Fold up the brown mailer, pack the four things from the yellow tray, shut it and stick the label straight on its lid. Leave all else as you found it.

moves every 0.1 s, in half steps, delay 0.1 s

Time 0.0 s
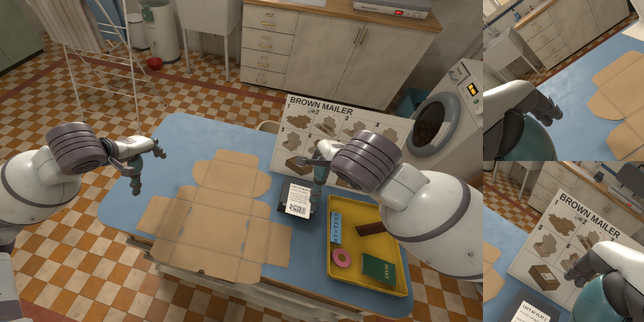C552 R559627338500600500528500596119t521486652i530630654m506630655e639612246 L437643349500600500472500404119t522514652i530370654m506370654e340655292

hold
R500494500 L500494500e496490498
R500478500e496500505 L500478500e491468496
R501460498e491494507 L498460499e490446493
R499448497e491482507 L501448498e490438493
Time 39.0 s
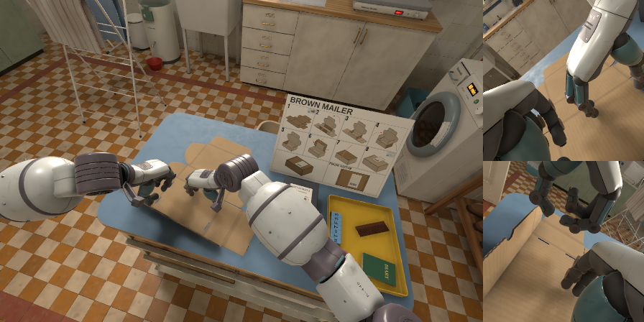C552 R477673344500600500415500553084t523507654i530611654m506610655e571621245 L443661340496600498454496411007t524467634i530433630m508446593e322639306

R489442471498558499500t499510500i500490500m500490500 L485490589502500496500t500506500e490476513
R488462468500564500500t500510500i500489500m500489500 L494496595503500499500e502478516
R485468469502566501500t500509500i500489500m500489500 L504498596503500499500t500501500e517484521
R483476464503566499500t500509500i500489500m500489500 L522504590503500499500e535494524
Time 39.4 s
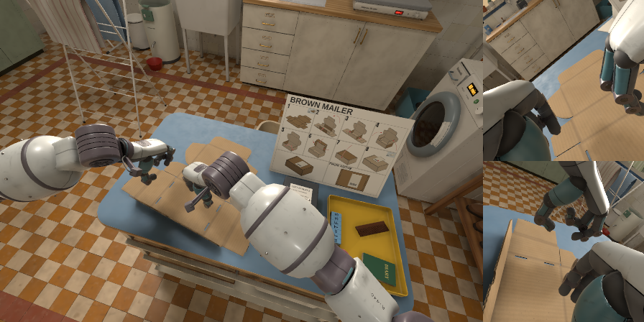C552 R475658339500600499438501578059t521518653i530597655m506597654e575618242 L440657358499600498454498411027t524475633i525409635m508446593e321634309

R478482460504564500500t500509500i500493500m500490500 L537508586e551498529
R473488458507564499500t500510500i500495500m500495500 L549510582e561498531
R469496456510564498500t500499500i500498500m500499500 L555510578e567498531
R463500454511564496500t501508498i500491498m500496499 L556512572e568498529
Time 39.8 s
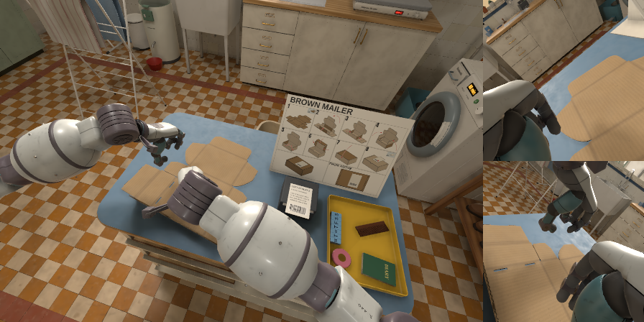C552 R471652331499600503486497599033t521530653i530584655m506583654e571623243 L446657379500600499454499411028t524475633i525409635m508446593e330632315

R463502454511562496500t500501500i500498500m500498500 L552510571e565496526
R464506456511558496500t500502500m500499500 L548510565e560494522
R468512462508550497500t500509498i500495499m500497499 L543510556e553494519
R476526474499536497500t500501500i500501500m500500501 L537508546
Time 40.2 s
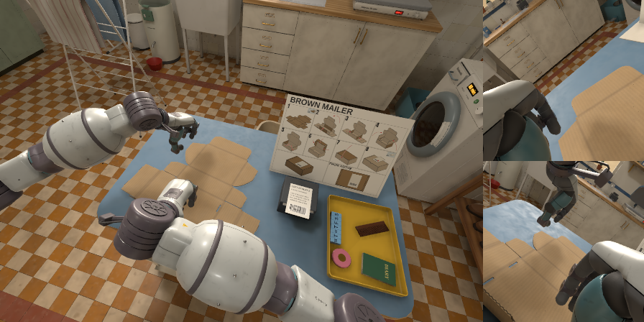C552 R464652322502599511529489595027t522533653i530580654m506581654e558636251 L457659394500600499454498411028t524475633i525409635m508446593e344631321

R487538486494522499500m500501500e469522517 L530506537
R496530494494510499500e492500509 L517504521
hold
L501502498
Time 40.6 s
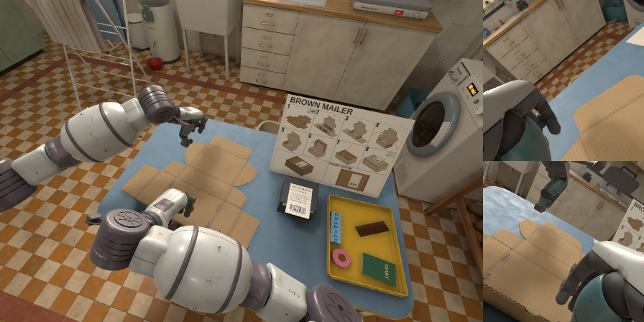C552 R461658319504599510547490588026t522535653i530581654m506581654e550641255 L463660402500600499454499411028t524475633i525409635m508446593e352629324

hold
hold
hold
L501502498
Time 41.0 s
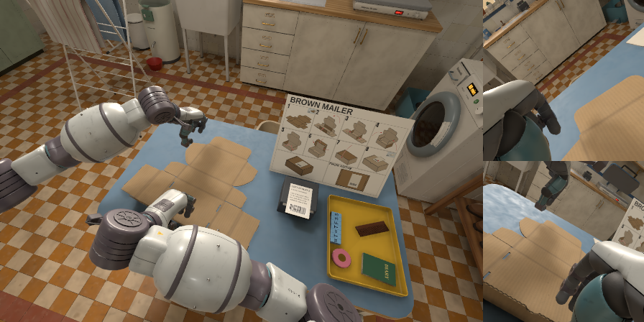C552 R461658319504600509547490588026t522535653i530581654m506581654e550641255 L463660402500600500454500411028t524475633i525409635m508446593e352629324

hold
L499500497
hold
hold
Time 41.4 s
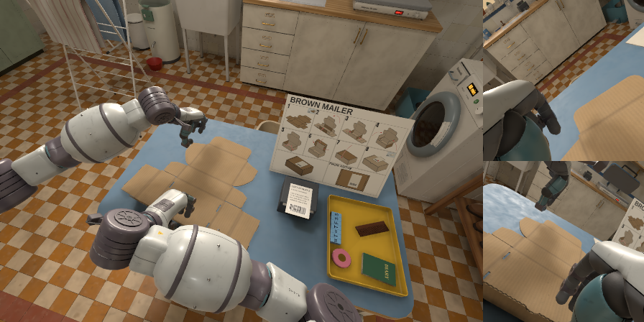C552 R461658319504600509547490588026t522535653i530581654m506581654e550641255 L463660401500600500454500411028t524475633i525409635m508446593e352630324

hold
R504516502497500501500
R508530501495500502500
R513536501494500504500
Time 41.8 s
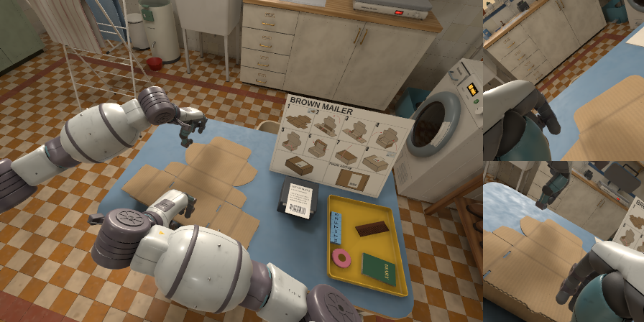C552 R461660319504600508547492588026t522535653i530581654m506581654e550642255 L463660401500600500454500411028t524475633i525409635m508446593e352630324

R514534502496500505500
R514536504497500503500
R512534503495498502500e514498482
R506522501
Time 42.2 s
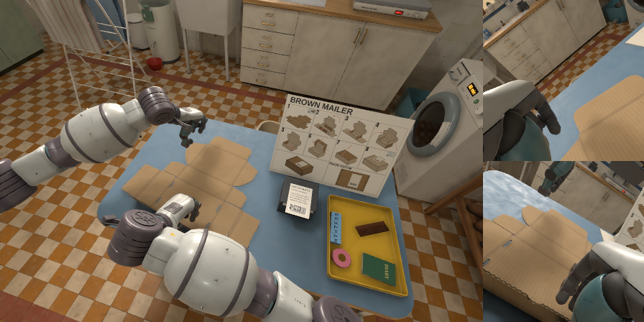C552 R464666319502600504547495588026t522535653i530581654m506581654e553643249 L463660401500600500454500411028t524475633i525409635m508446593e352630324

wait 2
R500500500
Rt500501500i500499500m500499500
Rt500504500i500496500m500496500
hold
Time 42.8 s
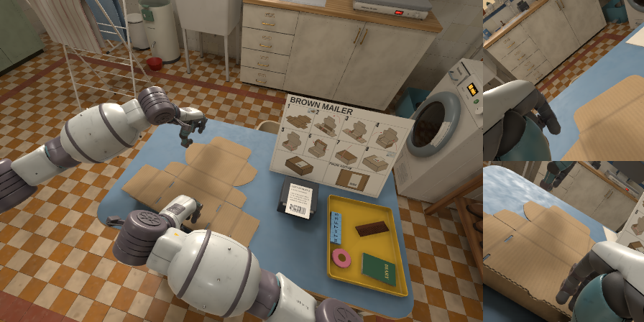C552 R465669319501600503546497589026t522535653i530581654m506581654e554643248 L463660401500600500454500411028t524475633i525409635m508446593e352630324

Rt500504500i500496500m500496500
Rt500504500i500496500m500496500
Ri500496500m500496500
Rt499504500i500495500m500496500
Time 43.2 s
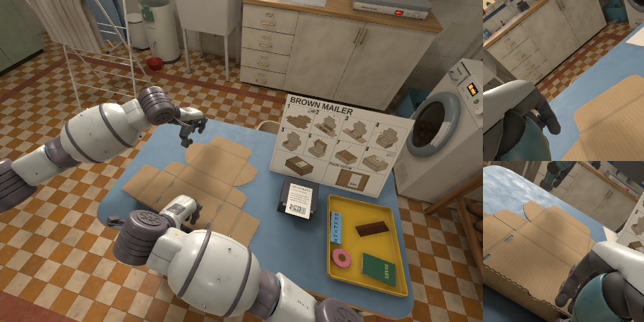C552 R465669319501600503546497589017t522539653i530576654m506577654e554643248 L463660401500600500454500411028t524475633i525409635m508446593e352630324

Rt499504500i500495500m500496500
Rt500504500i500495500m500496500
Rt500504500i500495500m500496500
Rt500504500i500495500m500496500
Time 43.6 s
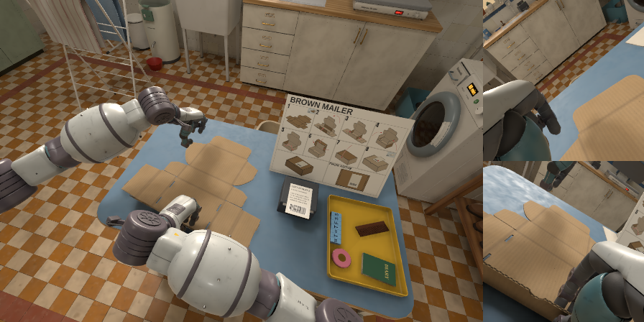C552 R465669319501600503546497589006t521544653i530570655m506571654e554643248 L463660401500600500454500411028t524475633i525409635m508446593e352630324

Rt500505500i500496500m500495500
Rt500501499i500498499m500501500
Rt501506498i500496498m500500499
Rt501512496i500493497m500498498
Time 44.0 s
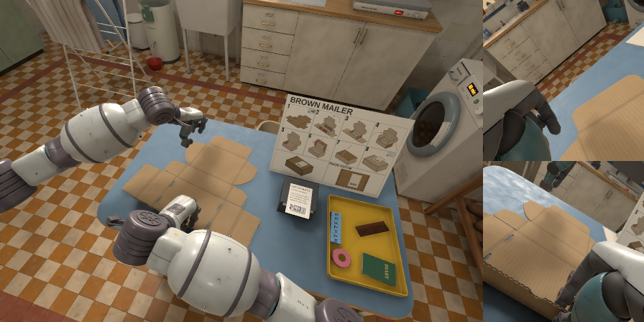C552 R465669319501600503546497589001t521546654i530567655m506568655e554643248 L463660401500600500454500411028t524475633i525409635m508446593e352630324

Rt502514495i499491496m500496498
hold
Ri499490497
hold
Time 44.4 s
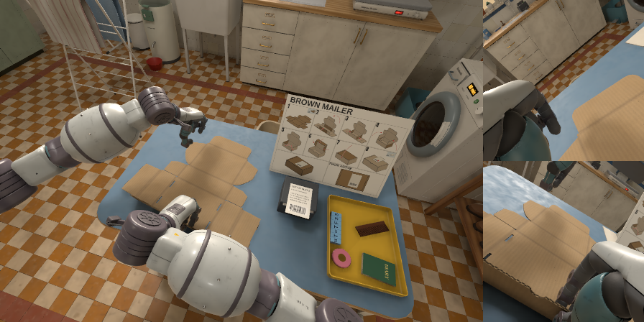C552 R465669319501600503546497589000t521548653i529566654m505567654e554643248 L463660401500600500454500411028t524475633i525409635m508446593e352630324

hold
hold
R500498500 L491500520500494500500
R497498503 L482502542500488500500
